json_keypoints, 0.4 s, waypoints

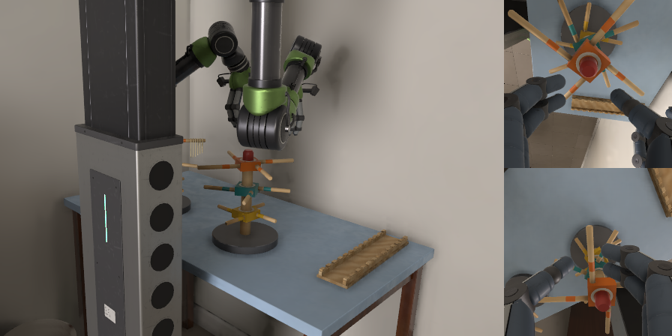R 407 -42 335, 0 0 -100, -46 -89 0, 30, tips 0 -24 145, 12 22 146, -12 23 146. L 279 14 363, 1 -14 -99, 100 9 0, 48, tips 0 33 146, 12 -32 146, -12 -32 147. Base. Camera -688 -888 582, 72 65 -26, 68 -74 4
{"right": {"points": [407.5, -42.2, 455.4, 418.6, -20.2, 335.3, 395.9, -64.6, 335.4], "thumb": [0.0, -24.1, 145.3], "index": [11.5, 22.3, 146.1], "middle": [-11.5, 23.2, 146.2]}, "left": {"points": [277.2, 30.7, 481.8, 312.7, 17.2, 363.0, 245.1, 11.1, 362.9], "thumb": [0.0, 33.2, 145.7], "index": [11.5, -32.0, 146.4], "middle": [-11.5, -31.5, 146.5]}, "base": [0.0, 0.0, 0.000]}

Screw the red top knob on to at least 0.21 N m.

{"done": true}
